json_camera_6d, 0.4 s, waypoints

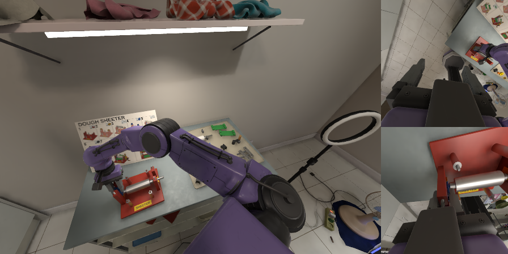R -344 295 600, 10 88 46, 92 -26 29, 25. L -559 125 224, 0 74 67, 74 -45 50, 94. Base. Head -42 42. Camera 718, 0 -74 -67
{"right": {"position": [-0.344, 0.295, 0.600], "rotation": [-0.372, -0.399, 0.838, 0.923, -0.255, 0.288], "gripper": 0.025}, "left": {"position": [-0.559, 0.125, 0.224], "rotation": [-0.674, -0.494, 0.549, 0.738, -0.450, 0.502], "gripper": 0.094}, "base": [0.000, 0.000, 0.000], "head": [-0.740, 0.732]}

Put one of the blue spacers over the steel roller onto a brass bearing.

{"right": {"position": [-0.344, 0.296, 0.601], "rotation": [-0.373, -0.407, 0.834, 0.923, -0.258, 0.287], "gripper": 0.040}, "left": {"position": [-0.558, 0.125, 0.224], "rotation": [-0.674, -0.493, 0.550, 0.738, -0.450, 0.502], "gripper": 0.094}, "base": [0.000, 0.000, 0.000], "head": [-0.739, 0.732]}
